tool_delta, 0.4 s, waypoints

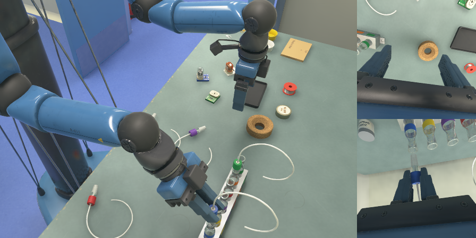R 65 598 301, 63 71 -33, 46 0 89, 19. L 172 586 634, 0 100 0, 41 0 91, 94. Camera 767, -1 73 68, 100 1 0

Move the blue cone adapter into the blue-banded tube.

R510500511500500500481 L500500500
